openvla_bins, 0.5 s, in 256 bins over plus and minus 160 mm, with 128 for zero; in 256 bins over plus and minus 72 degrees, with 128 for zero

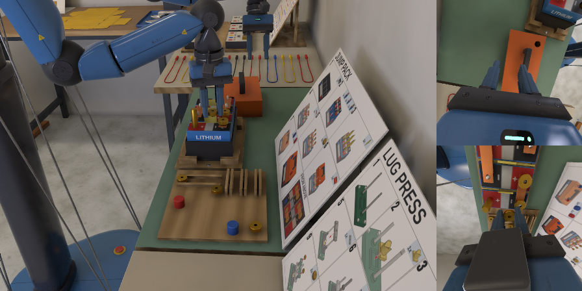R -14 -86 981, 4 86 50, 98 -12 13, 25. L 127 -286 1279, 3 99 11, -100 2 4, 40. Base. Camera 570, -4 -86 -51

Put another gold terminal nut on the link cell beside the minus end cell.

150 78 180 125 61 88 34 128 128 128 128 128 128 110 128 128 128
